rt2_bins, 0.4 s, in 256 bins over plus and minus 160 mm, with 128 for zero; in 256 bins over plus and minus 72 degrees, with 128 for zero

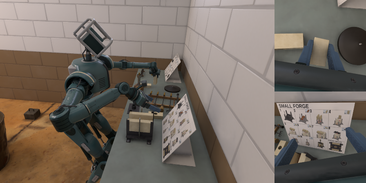R 486 -274 348, 79 30 -54, 36 -93 0, 110. L 489 669 155, 15 63 -76, 98 -22 1, 31. Base. Camera 477 -1102 826, -9 89 -44, 99 12 2

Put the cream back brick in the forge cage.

0 128 128 128 128 128 128 0 130 40 149 128 128 86 254 128 128 128
